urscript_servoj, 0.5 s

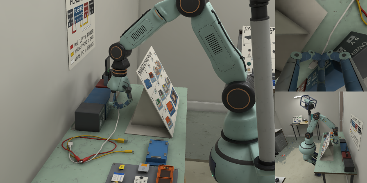R joints 13 15 108 4 44 -21, 435 -96 864, 4 0 -100, 99 10 4, 0, tips 0 -8 132, 5 2 131, -5 4 131. Torso joints 161. Base. Camera 179 1260 1472, 12 -93 -36, -99 -14 2
servoj([0.2206, 0.2613, 1.8825, 0.0771, 0.7731, -0.3660])
rq_move(255)
set_thumb([0.000, -0.008, 0.132])
set_index([0.005, 0.002, 0.131])
set_middle([-0.005, 0.004, 0.131])
set_torso([0.161])
set_base([0.000, 0.000, 0.0000])

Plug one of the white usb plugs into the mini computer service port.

servoj([0.4483, 0.3512, 1.7469, 0.1123, 0.8306, -0.5760])
set_thumb([0.000, 0.000, 0.127])
set_index([-0.005, -0.003, 0.123])
set_middle([0.005, -0.003, 0.123])
